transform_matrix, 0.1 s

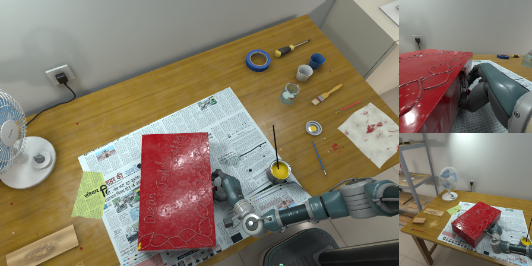R 349 -519 34, 43 -59 -69, -43 -80 41, 24, tips 17 25 106, 18 68 107, 5 60 125, -10 40 66, -21 39 60. Camera 536 -295 1054, -21 -38 -90, -90 44 2
matrix: 0.794 -0.434 0.426 0.349 -0.122 -0.800 -0.588 -0.519 0.596 0.415 -0.688 0.034; gripper: 0.024; thumb: 0.017 0.025 0.106; index: 0.018 0.068 0.107; middle: 0.005 0.060 0.125; ring: -0.010 0.040 0.066; little: -0.021 0.039 0.060

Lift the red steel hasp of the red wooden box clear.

matrix: 0.793 -0.409 0.452 0.350 -0.092 -0.814 -0.574 -0.519 0.602 0.414 -0.683 0.039; gripper: 0.022; index: 0.017 0.068 0.107; middle: 0.005 0.055 0.122
